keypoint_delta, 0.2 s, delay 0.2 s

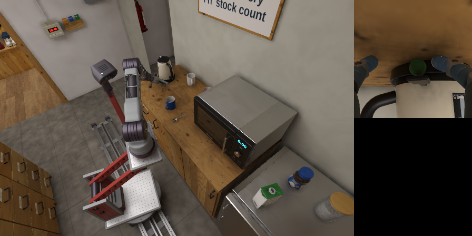R -252 1062 1405, 46 71 53, -76 1 65, 69, tips 19 -53 151, 18 32 147, -18 102 129, -18 -101 129. Base. Camera 1978, -7 75 65, 100 9 0

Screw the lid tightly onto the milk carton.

R502500503494499505506499494t500508500i500500500m500500500r500498499 B500500500
